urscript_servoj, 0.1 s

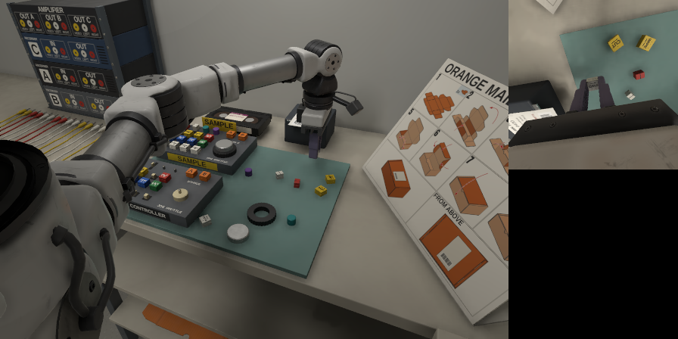R joints -35 89 89 63 92 91 51, 890 36 37, 0 0 -100, -98 -17 0, 19. Torso joints 582. Base. Camera 227 -218 470, 69 45 -57, 52 -85 -4
servoj([-0.6078, 1.5507, 1.5456, 1.1062, 1.6040, 1.5813, 0.8972])
rq_move(212)
set_torso([0.582])
set_base([0.000, 0.000, 0.0000])

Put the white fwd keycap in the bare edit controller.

servoj([-0.8108, 1.5721, 1.5319, 1.3694, 1.5809, 1.6056, 1.0983])
rq_move(255)
set_base([0.000, 0.000, -0.0001])
